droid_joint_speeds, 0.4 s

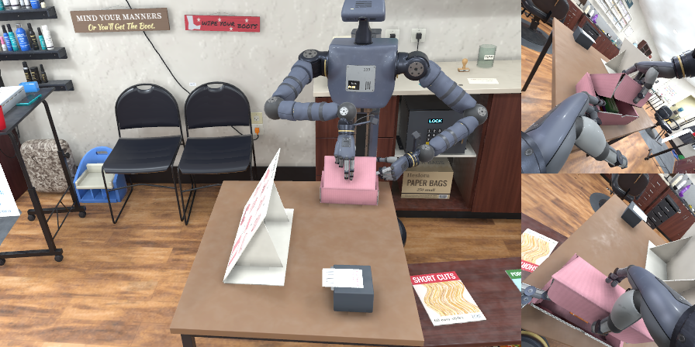R joints 72 20 -80 101 48 -89 72, 517 3 917, -17 -2 -98, 98 10 -17, 77, tips 15 -1 125, 24 92 126, 6 91 126, -10 42 59, -22 40 53. L joints 2 54 -41 114 140 -11 -14, 409 90 874, -5 -98 -18, -100 3 9, 73, tips 15 12 123, 16 -108 123, 6 -44 75, -10 -40 66, -21 -39 60. Torso joints 692. Base. Camera 2126 163 1828, -83 -27 -49, -27 96 -6

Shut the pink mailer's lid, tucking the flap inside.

[0.00, 0.05, -0.02, 0.18, -0.15, -0.02, 0.12, 0.42, 0.000, 0.003, -0.001, 0.000, -0.009, 0.000, 0.000, -0.008, -0.001, 0.000, -0.001, 0.003, 0.001, -0.001, 0.002, 0.00, 0.00, 0.00, 0.00, 0.00, 0.00, 0.00, 0.25, 0.000, 0.000, 0.000, 0.000, 0.000, 0.000, 0.001, 0.002, 0.002, 0.000, 0.000, 0.000, 0.000, 0.000, 0.000, 0.000, 0.000, 0.000, 0.000]
